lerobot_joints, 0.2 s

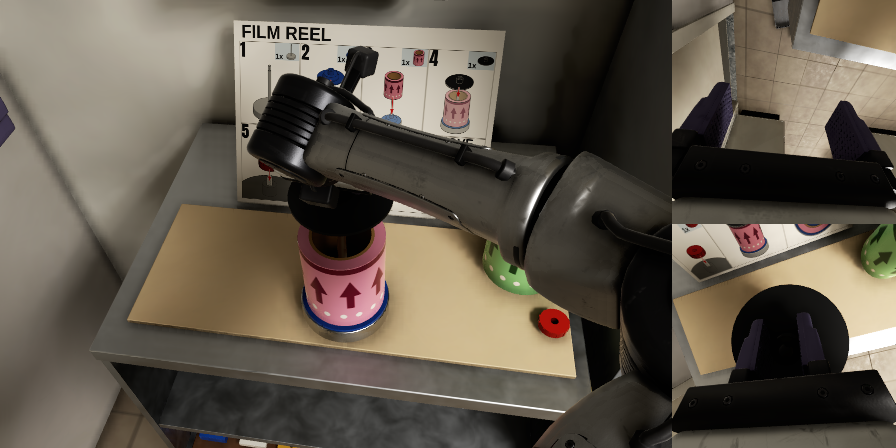R joints 118 43 -116 107 73 -67 -104, 601 -227 1168, 57 -8 -82, -14 -99 0, 27. L joints 118 35 -100 91 113 -96 56, 536 173 1257, 0 0 -100, 0 -100 0, 94. Torso joints 380. Base. Camera 148 -312 1607, 64 14 -75, 15 -99 -5
{"right_j1.pos": 117.9, "right_j2.pos": 43.0, "right_j3.pos": -115.8, "right_j4.pos": 107.0, "right_j5.pos": 72.9, "right_j6.pos": -67.0, "right_j7.pos": -103.8, "right_grip.pos": 29, "left_j1.pos": 117.5, "left_j2.pos": 34.8, "left_j3.pos": -99.6, "left_j4.pos": 91.2, "left_j5.pos": 112.6, "left_j6.pos": -96.0, "left_j7.pos": 55.8, "left_grip.pos": 100, "t1.pos": 380.3, "forward.pos": 0.0, "left.pos": 0.0, "turn_left.pos": 0.0}

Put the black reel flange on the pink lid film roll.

{"right_j1.pos": 117.3, "right_j2.pos": 42.7, "right_j3.pos": -115.8, "right_j4.pos": 107.1, "right_j5.pos": 72.3, "right_j6.pos": -66.7, "right_j7.pos": -103.2, "right_grip.pos": 0, "left_j1.pos": 117.5, "left_j2.pos": 34.7, "left_j3.pos": -99.6, "left_j4.pos": 91.2, "left_j5.pos": 112.6, "left_j6.pos": -96.0, "left_j7.pos": 55.8, "left_grip.pos": 100, "t1.pos": 380.4, "forward.pos": 0.0, "left.pos": -0.2, "turn_left.pos": 0.0}
